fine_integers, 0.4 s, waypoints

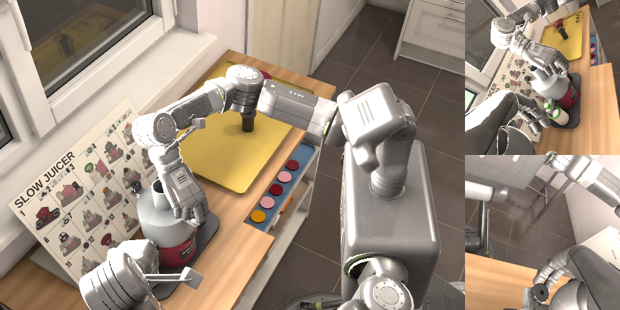R 435 8 1022, 1 -1 -100, -71 70 -1, 18, tips 15 31 124, 24 64 125, 6 64 125, -10 40 61, -21 40 55. L 461 262 1153, 0 -1 -100, -20 98 -1, 32, tips 15 -23 124, 24 -70 125, 6 -70 125, -10 -40 66, -22 -39 59. Base. Camera 261 667 1957, 9 -67 -74, -99 -13 0
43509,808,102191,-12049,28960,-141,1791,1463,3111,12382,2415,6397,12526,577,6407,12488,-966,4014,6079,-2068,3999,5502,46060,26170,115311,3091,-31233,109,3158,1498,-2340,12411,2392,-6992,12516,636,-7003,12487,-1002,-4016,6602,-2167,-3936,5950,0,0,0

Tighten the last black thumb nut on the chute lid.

43441,792,102174,1487,31339,-20,262,1801,5620,11442,2125,5075,12100,563,5248,12032,-961,4100,5750,-2103,4073,5201,46042,26104,115345,3089,-31234,107,3202,1484,-2349,12411,2394,-6987,12518,639,-7001,12486,-1008,-4017,6615,-2096,-3936,5881,2,1,4
